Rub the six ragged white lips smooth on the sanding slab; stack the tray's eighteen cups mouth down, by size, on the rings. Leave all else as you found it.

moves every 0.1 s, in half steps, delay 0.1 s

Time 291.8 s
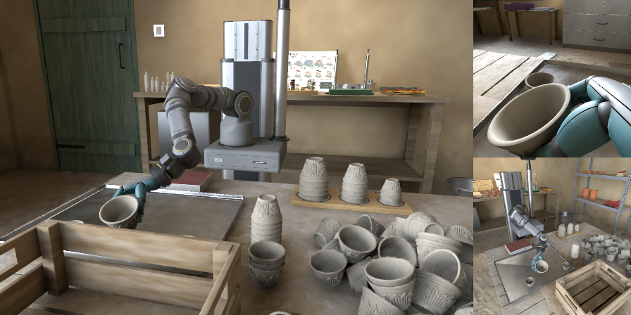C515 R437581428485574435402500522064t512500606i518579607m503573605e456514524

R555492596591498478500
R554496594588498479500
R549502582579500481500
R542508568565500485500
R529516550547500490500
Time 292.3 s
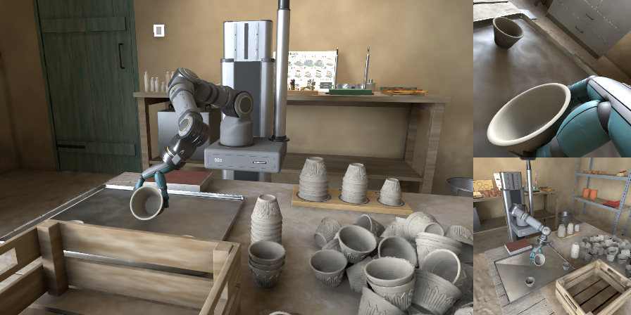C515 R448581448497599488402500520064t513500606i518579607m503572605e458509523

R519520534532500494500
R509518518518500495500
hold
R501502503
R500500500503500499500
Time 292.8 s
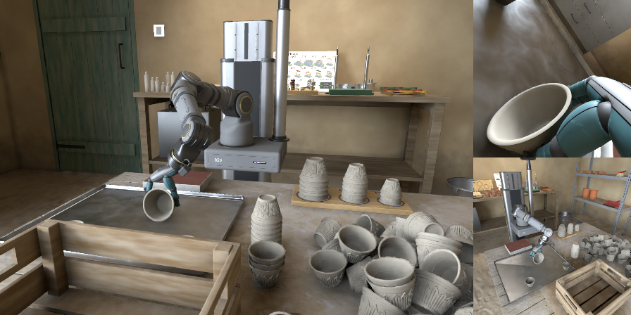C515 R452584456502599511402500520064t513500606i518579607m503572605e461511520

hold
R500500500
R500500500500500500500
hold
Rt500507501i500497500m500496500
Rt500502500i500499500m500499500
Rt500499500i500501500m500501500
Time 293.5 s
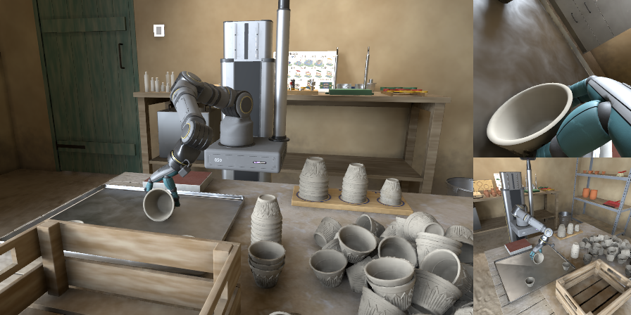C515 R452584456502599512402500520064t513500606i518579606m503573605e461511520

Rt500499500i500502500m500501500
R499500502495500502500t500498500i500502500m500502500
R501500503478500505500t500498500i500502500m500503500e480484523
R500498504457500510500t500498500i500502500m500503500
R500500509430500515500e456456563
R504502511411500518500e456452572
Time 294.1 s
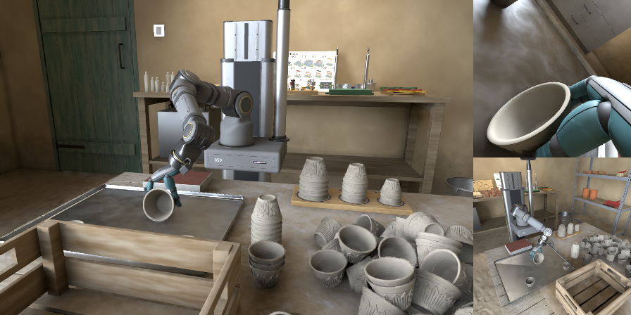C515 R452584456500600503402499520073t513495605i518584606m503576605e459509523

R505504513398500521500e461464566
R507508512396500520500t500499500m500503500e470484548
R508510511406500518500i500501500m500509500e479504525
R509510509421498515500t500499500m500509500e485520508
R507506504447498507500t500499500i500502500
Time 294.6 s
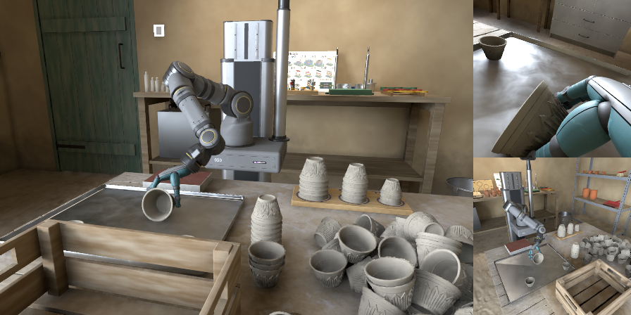C515 R452585456486580442402498521075t513494605i518584606m503580605e451503534

hold
R503500499488500501500t500499500
R500500500
hold
hold
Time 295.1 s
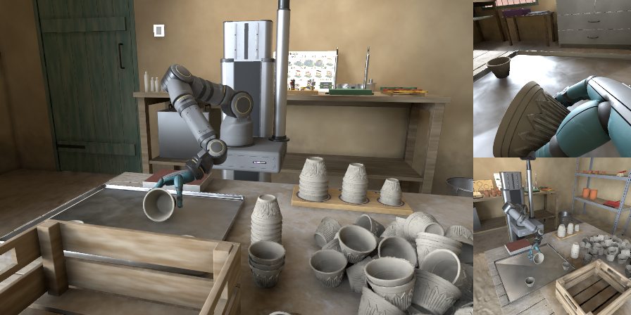C515 R453585456484564425402500521080t513493604i518584606m503586605e450506534

Rt500501500m500498500
Rt500504500i500499499m500495500
Ri500499499m500495500
Rt500501500m500495500
Rt500498500i500502499m500495500
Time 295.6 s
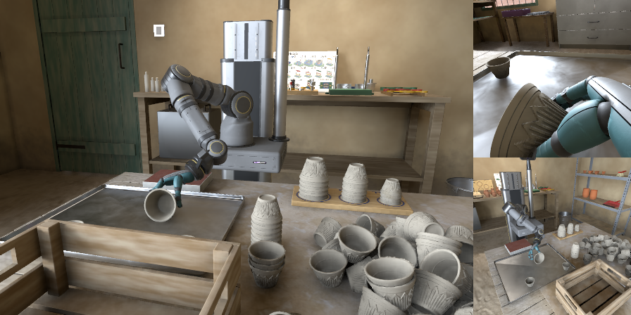C515 R453585456484564425402500521075t513494604i518581607m503582605e450506534

Rm500495500
Ri500507498m500495500
Rm500495500
Ri500507498m500495500
Rt500499500m500495500
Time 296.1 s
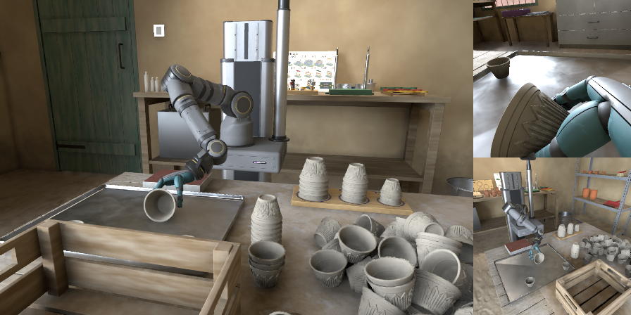C515 R453585456484564425402500521073t513493604i517583606m503575605e450506534

Rm500495500
Rm500495500
Rm500495500
Rm500495500
Rt500506502i500499501m500499500
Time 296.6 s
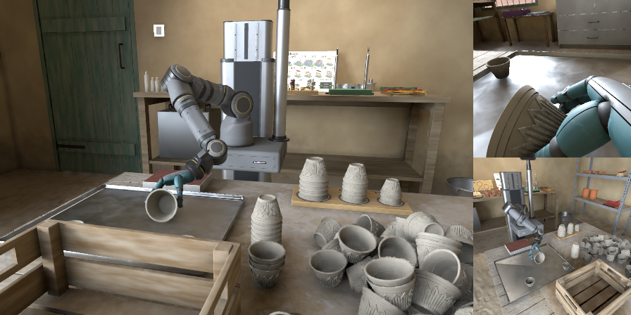C515 R453585456484564425402500521073t513492604i517586605m503569605e450506534

Rt500512502i500495501m500499499
R500498500t500517503i500492502m500497499
R509476500505494498500t500514502m500495499
R522448500513486497500t499510501i500495501m500491499
R546414498526470497500t499508501e517420542
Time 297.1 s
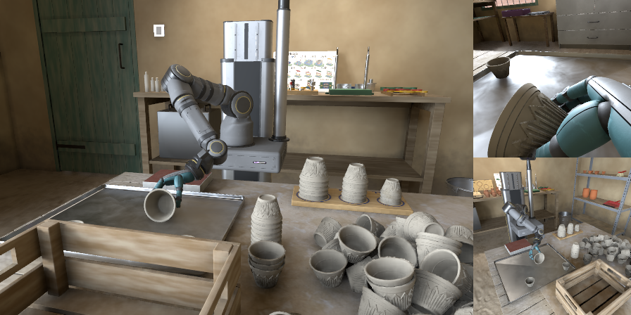C515 R453584456484565425402500520064t513499606i517579607m503571605e450505534

R571390497540456500500e529400554
R591376496550442502500e540396560
R605372496557434506500m501491498e549406555
R612376495560430510500e549424542
R617380493560428514500e545446522
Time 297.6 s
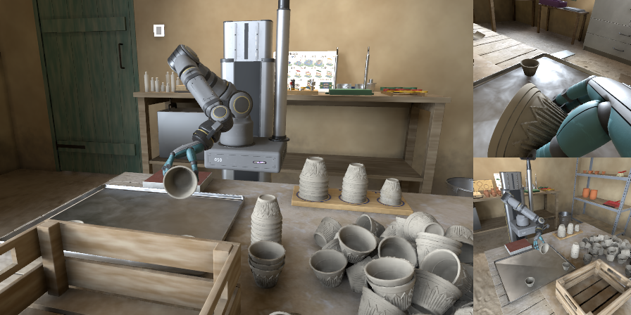C515 R467565456503582443400498491063t513498605i517576607m503570606e456487544

R621388495559426520500e542464501
R625398499556426526500e540476482
R629412506555424534500e545484467
R633426514552422539500e553488455
R636442523549422546500e562488450
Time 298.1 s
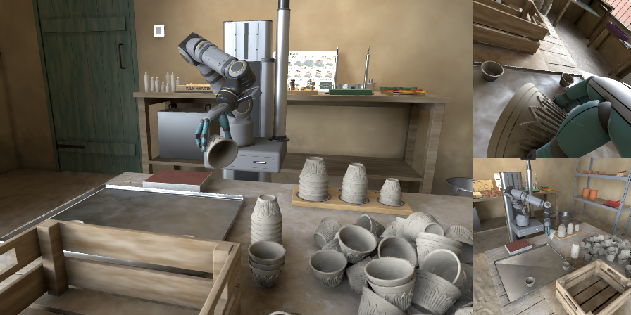C515 R491544457508598484417497444063t513498605i517576607m503570605e465479544

R641458531542422550500e570490448
R641478540535422555500
R643494548529422559500
R642510556523424562500
R643524564518426563500
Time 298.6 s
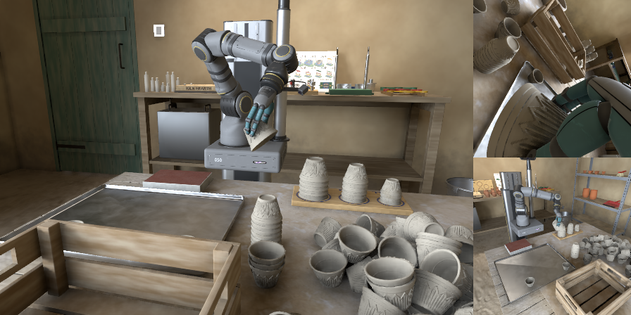C515 R518536464473596508460497408063t513498605i517576607m503570605e479477535

R640534569509426563500
R640542573505426563500t498509501e605518458
R635548574498428559500e608526462
R629552573492432556500e611534465
R609552563490440547500
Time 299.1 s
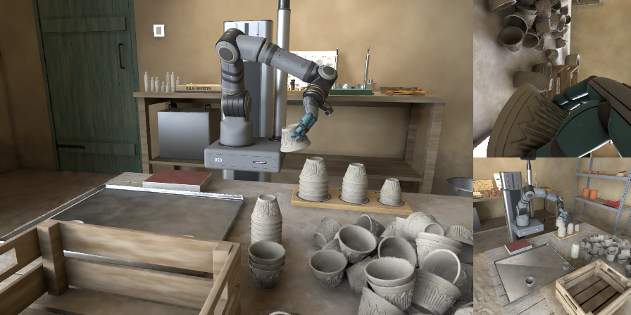C515 R545542477434574490512497401063t513498605i517576607m503570605e499479526

R584550551489452537500
R553536533493470523500
R527522518496484512500
hold
hold
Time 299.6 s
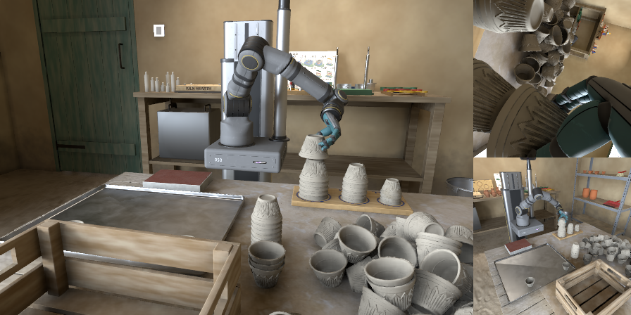C515 R561550486424555464542498409063t513498605i517576607m503570605e515485523

hold
R500520496
R501542494501500498500
R502562492
R500564496
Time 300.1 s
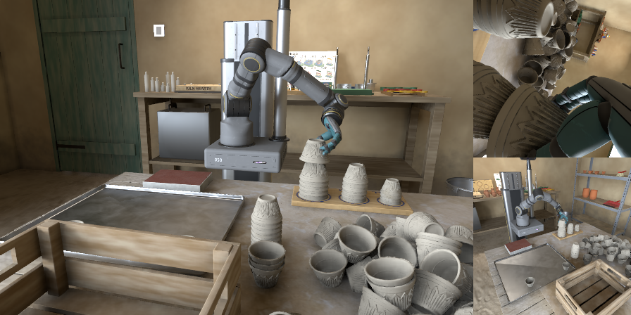C515 R561554486425555464543499410063t513498605i517576607m503570605e516486522

R499554497501500498500
R498540499
R498524499
hold
hold
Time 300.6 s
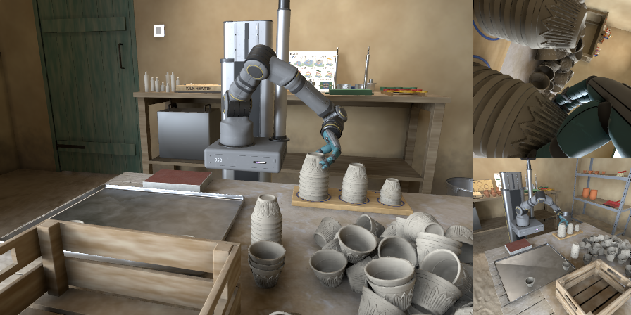C515 R561564485425555464543499410063t512498605i517576607m503570605e519491519

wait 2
R498500499t500504501m501496500
Rt501500500m500499500
R498498499t500499500i500501500m500501500
R498494499501502498500t500499500i500502500m500502500
R497472496503506495500t500499500i500502500m500502500e484490501
R493446488504514487500i500501500
R468420466510528471500m500503500
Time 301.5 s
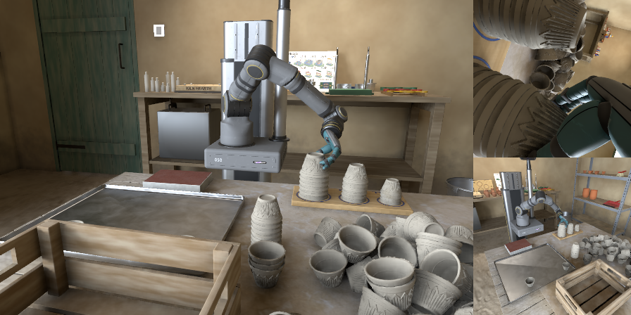C515 R562563485425556465542499409067t511495605i517578607m503572605e519491519

R441408444512544457500t501499500i500502499m500508500
R413410424512554444500t501500500i500503499m501511500
R395418415510560438500i500504499e382464527
R384428409506562434500i500505499e382476527
R378438409500564433500t500499500i500505499
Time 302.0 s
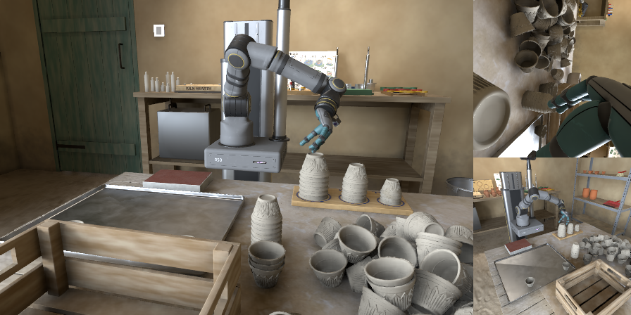C515 R551548475438578489514498401073t512495605i517578607m503582606e502483523

R374450407492564434500i500504499
R372464408488564434500i500502499
R372480408481564435500
R373496410476564437500
R373512413470564438500e422524517
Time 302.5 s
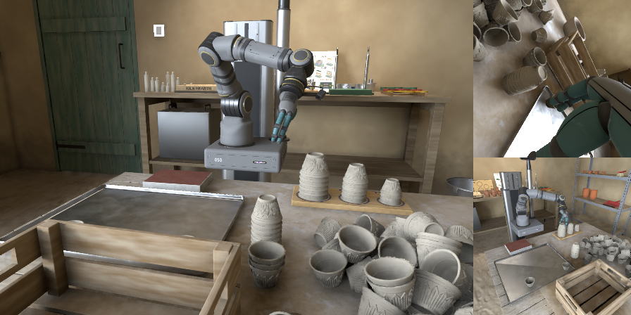C515 R528539457480598505469498405077t512494605i517583606m504584605e481481528

R373526413466564443500e428530516
R376542417460564445500e435534510
R380556418456564449500e445538507
R383570420451562454500e453542499
R387582422449560459500e461550488
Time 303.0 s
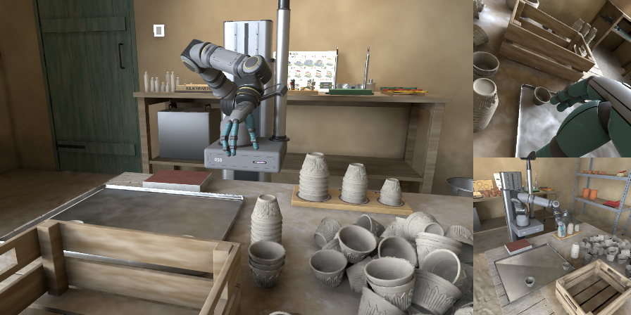C515 R504544438518597482430499428077t512494605i517584605m504584605e467487531

R390590424448558465500e468560475
R396598426445558471500e473576464
R403606430445556475500e481594453
R411612436449550481500
R432610448457540488500
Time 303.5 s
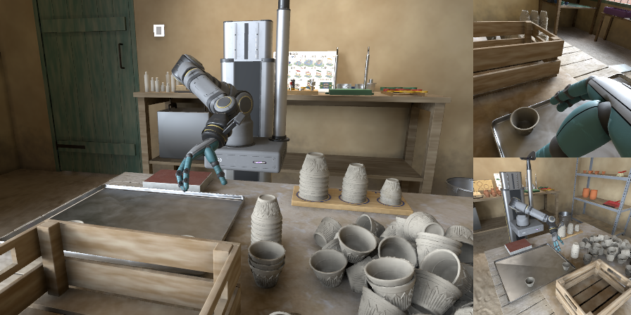C515 R482561422524577441407500463077t512494605i517584605m504584605e460500526

R453598464470528494500
R477568480481516497500
R491536491
hold
hold
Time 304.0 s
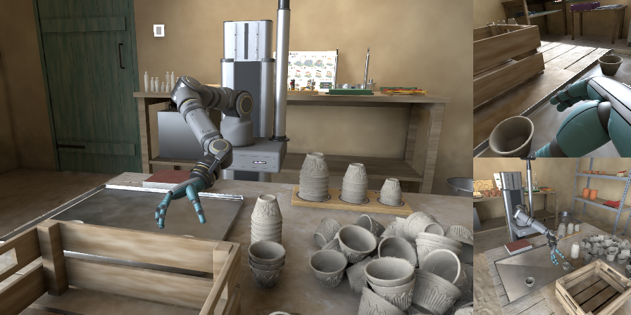C515 R472578414515562423402501482077t512494605i517584605m504584605e461515519

hold
hold
R500500500t500505500i500495500m500495500
R499500497t500510500
R499502497t500506500
R501504494i500496500m500495500
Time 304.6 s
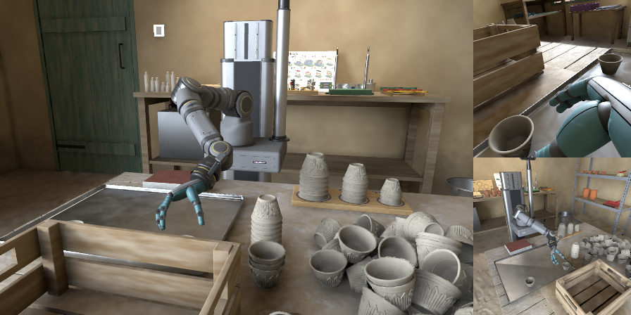C515 R472579414514561422402500482068t512499605i517580606m504580605e461516519

R505514480t500502500i500496500
R509526464t500501500i501500500m499500500
R510536452t500506500i500498500m500499500
R510538449t500499500i500501500
R510534453t500503500i500497500m500497500
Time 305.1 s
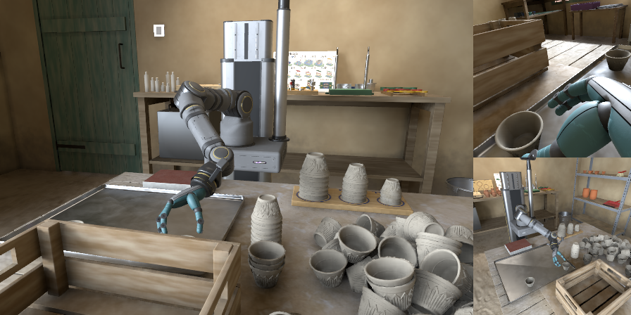C515 R473581410514561422402500482061t513503605i518577606m503577605e464520515

R507528463t500499500i500499500m500499500
R503520475t500503500i500498500m500499500
Rt500499500i500500499
Rt500503500i500498500m500498500
Rt500498500i500501500m500500499
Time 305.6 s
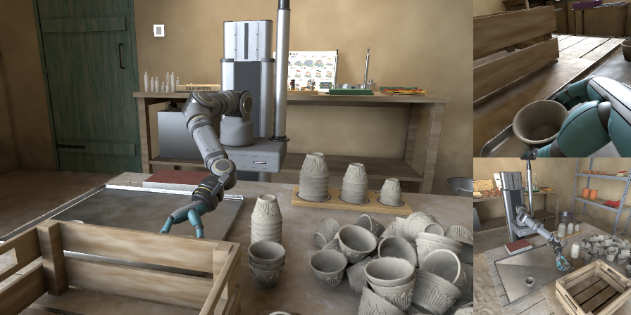C515 R475588402514562422402500482056t512506605i518574605m503575605e471527511

Rm500501500
Ri500501500m500501500
Rt500502499i500495500m500495500
Ri500495500m500495500
Rt500503500i500495500m500495500
Rt500505500i500495500m500495500
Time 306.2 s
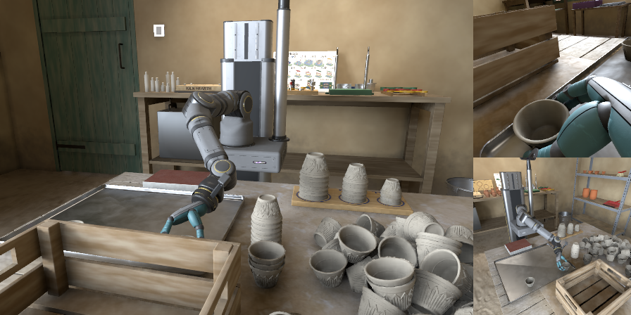C515 R475588402514561422402500482052t513507604i518571605m503571605e471527511

Rt500505500i500495500m500495500
Ri500495500m500495500
Rt500504500i500495500m500495500
Rt500499500i500500499m500495500
Ri500501500m500495500
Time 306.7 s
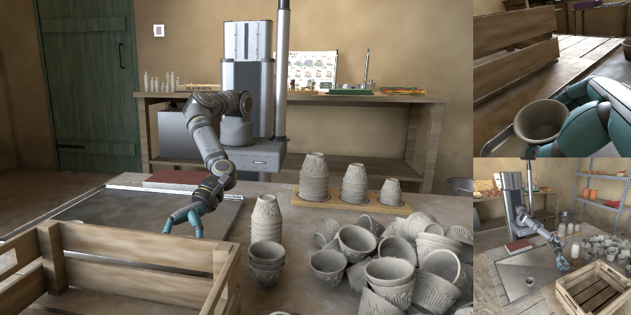C515 R475588402514561422402500482042t512510604i518565606m504563605e471527511

Rt500502500i500499500m500500499
Rt501509500i500495500m500500499
Rt501514499i500491499m500498499
Rt501515498i500490498m500496499
Rm500495499
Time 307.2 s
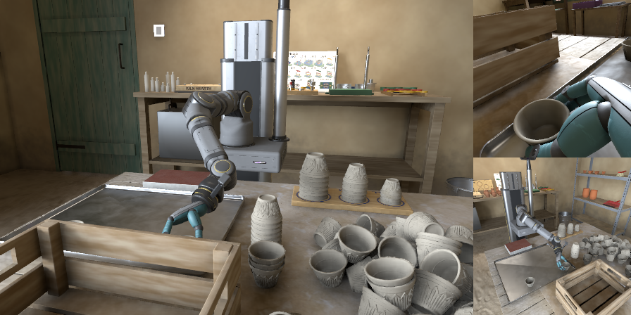C515 R475588402514561422402500482039t513512605i518565605m503563605e471527511

R498488508505500503500t501514498i499490498m500494499
R496474522516502503500
R488464547535504506500m500495499e477452515
R483466576556508510500e477440520
R478476599573508511500e478442522
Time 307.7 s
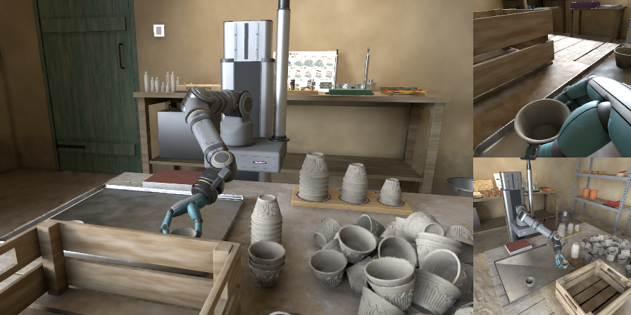C515 R474585406512570429401500484038t512512605i517564605m503562605e470523512

R477486614583508512500
R475492619589508510500
R476496622591508509500
R476498622592510508500
R476502620593510506500
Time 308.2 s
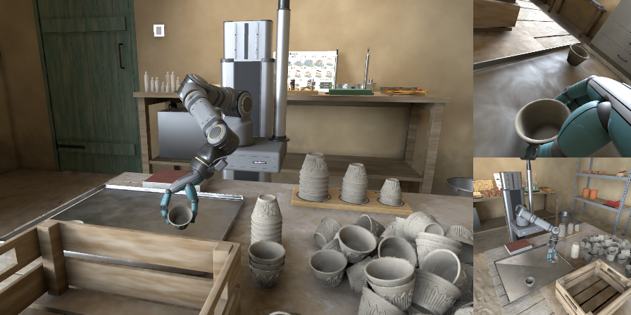C515 R468583430502597476401499489038t512512605i517564605m503562605e467513515

R477506609587510505500
R480510595576508504500
R483516574559506502500
R488522552541504502500
R493520532524502501500
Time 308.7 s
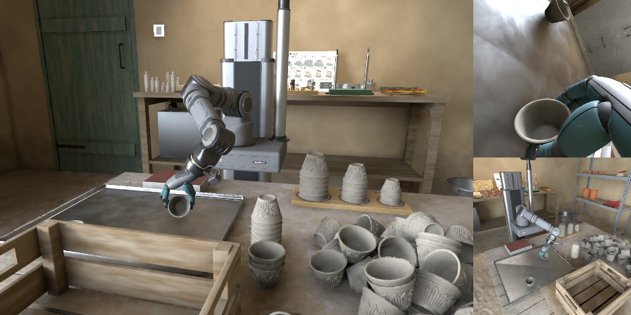C515 R464585451499596528400500494038t513512605i517564605m503562605e470514513

R497514516
hold
hold
hold
Rt500514498i500490499
Rt500511498i500493499m500497499
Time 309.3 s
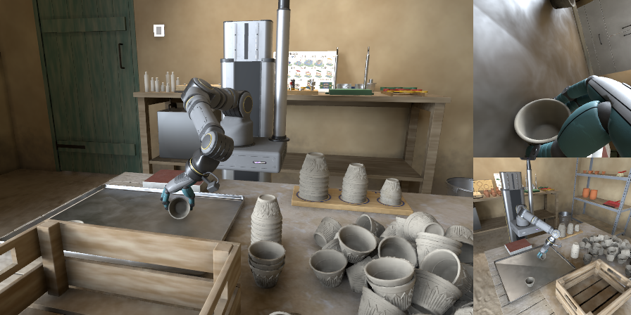C515 R463587454498593535400500495038t513512605i517564605m503562605e470516513

Rt500504500i500498500m500499500
Rt500499500i500501500m500501500
Rt500499500i500501500m500501500
R500498500496500500500t500499500i500502500m500502500
R499498502480500499500t500498500i500502500m500502500
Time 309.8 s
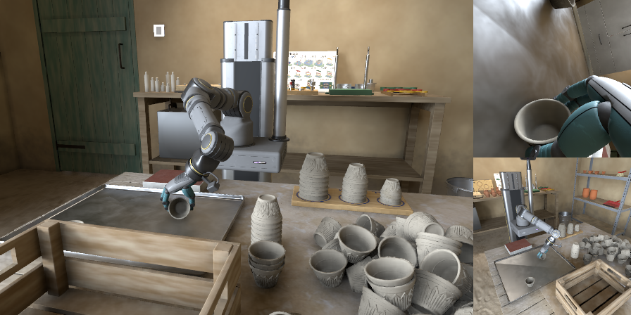C515 R463587454498594535400500495042t512510605i518566605m503563605e470516513

R497496505458500499500t500495500i500506500m500507500e449464540
R497496510434500499500t500494500i500506500m500509500
R498496513414500498500t500497500
R501498516402500496500e426442591
R503502517396500493500e434456588
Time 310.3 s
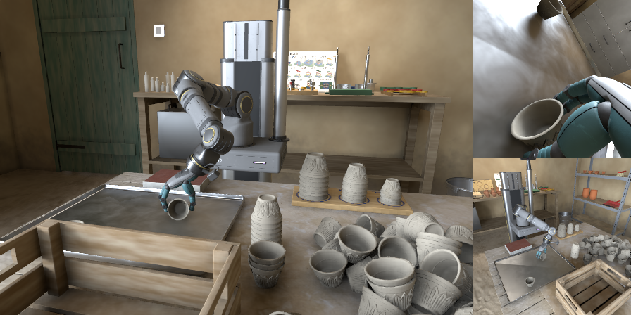C515 R463587454498600506400498495055t512505605i518572605m503572605e461509521

R505506518394498493500e443480575
R505508516399498492500e451504558
R506510514408498492500e458526540
R507508508423498493500e465540525
R504504504449498495500
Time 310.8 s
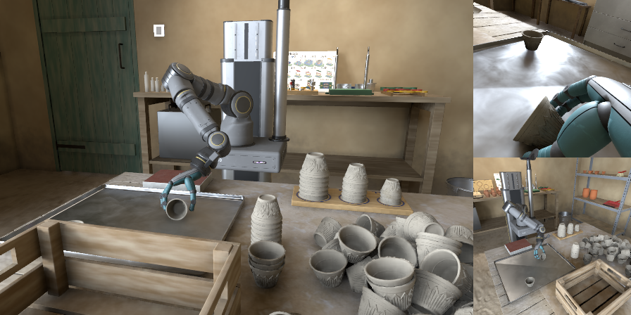C515 R463588455501580440400498495055t512505605i518573605m503573605e450505535

R504502502472500497500
hold
hold
hold
hold
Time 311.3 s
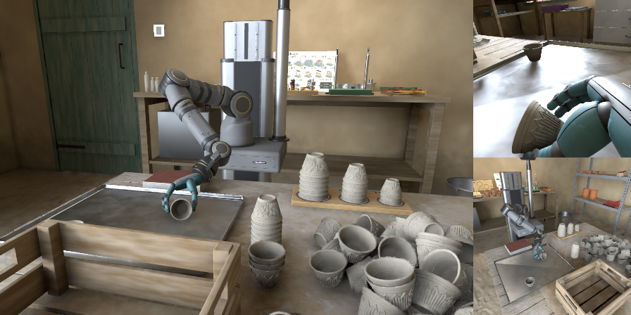C515 R464588455503564424400500495055t512505605i518573605m503573605e447509536

Rt501502500i500498500m500498500
Rt501505500i500495500m500495500
Rt500505500i500495500
Rt500505500i500495500m500495500
Rt500504500i500495500m500495500
Rt500504500i500495500m500495500
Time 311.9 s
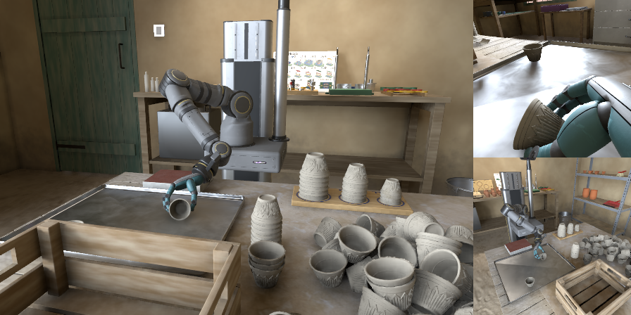C515 R464588455503564424400500495046t513510605i518568605m503568605e447509536

Rt500499500i501500500m500495500
Ri500501500m500495500
Rm500495500
Rt500502500i500499500m501500500
Rt500508499i500496499m500500499
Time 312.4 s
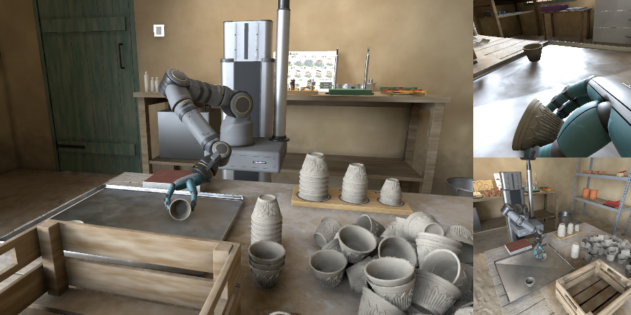C515 R464588455503564424400500495043t513509605i518567605m503561605e447509536

Rt501514499i500492499m500498499
R500498500t501515498i500491499m500495499
R503476499
R505444498502500501500t501514498i499490499m500493499
R520400496507494504500
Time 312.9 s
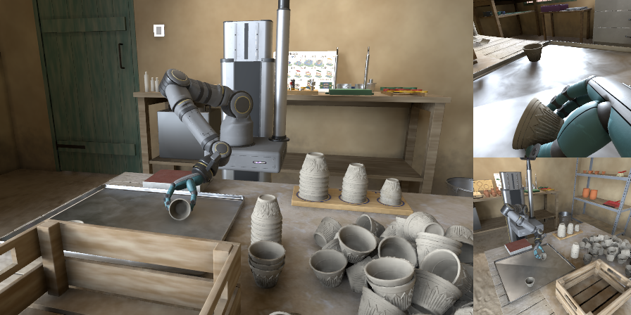C515 R464587455503564424400500495039t513512604i518565605m503562605e447509537

R540366495513488504500e529400541
R566350492525476508500e541390547
R594350491533464510500e551396545
R617366489542452514500e556412532
R634382486547442519500e555434511
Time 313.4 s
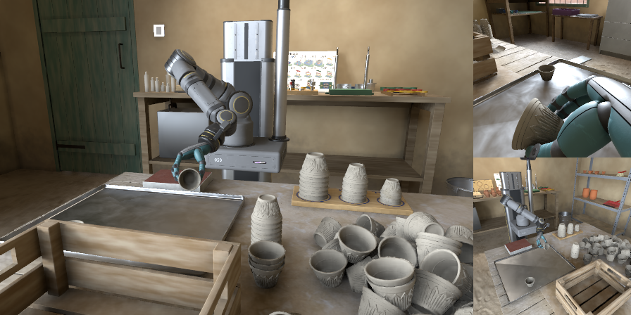C515 R473563454508573432401497485038t513512605i517565605m503561606e453491544

R644404484548436524500e553456488
R651418483547432527500e552472468
R655434485546430534500e556486450
R657444488541428538500e564494438
R659454494539428544500e572500431
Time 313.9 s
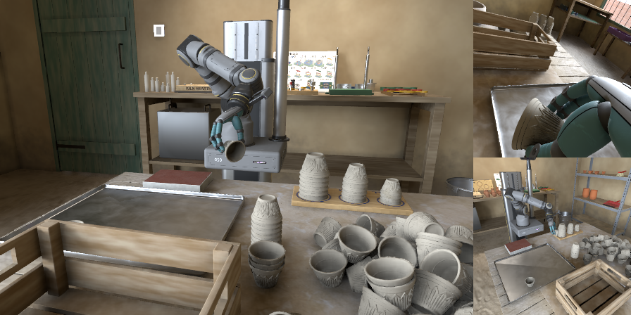C515 R501544452516592464417492444038t513512605i517564605m503561606e464481541

R663462500535426546500
R665472505529426550500
R666480513524426552500
R665490519518428554500
R666498526513428555500
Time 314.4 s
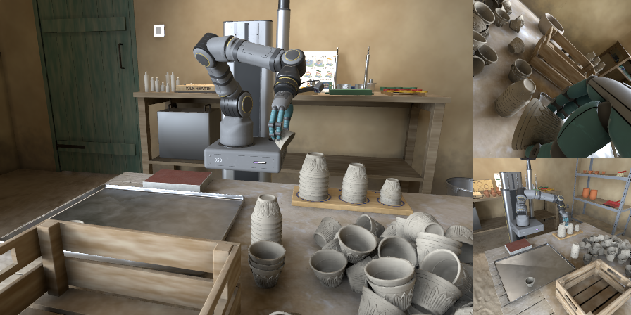C515 R533537453495599491458489410038t513512605i517564605m503561606e481482528

R667508531506428556500e616526455
R667514538499428555500e618530464
R666522544496428554500e617534475
R663530549491428554500t500514498i501491499e618536487
R660538555486428551500
